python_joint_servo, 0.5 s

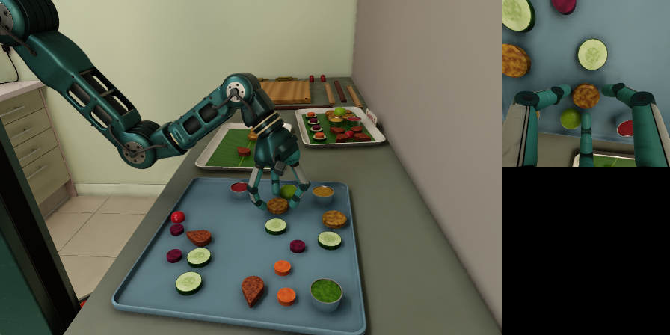R joints 29 31 94 -12 -86 -165, 511 -266 33, 0 0 -100, -67 74 0, 56, tips 0 -37 152, 31 18 152, -31 18 153. Torso joints 585. Base. Camera 287 -838 427, 25 85 -46, 95 -32 -6
arm.servo_j([0.510, 0.536, 1.638, -0.205, -1.506, -2.875])
arm.gripper.move(0.056)
arm.move_thumb(0.000, -0.037, 0.152)
arm.move_index(0.031, 0.018, 0.152)
arm.move_middle(-0.031, 0.018, 0.153)
torso.move(0.585)
base.move(0.000, 0.000, 0.000)

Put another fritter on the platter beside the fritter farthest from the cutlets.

arm.servo_j([0.510, 0.518, 1.613, -0.206, -1.462, -2.865])
arm.gripper.move(0.046)
arm.move_thumb(0.000, -0.032, 0.152)
arm.move_index(0.027, 0.016, 0.152)
arm.move_middle(-0.026, 0.015, 0.153)
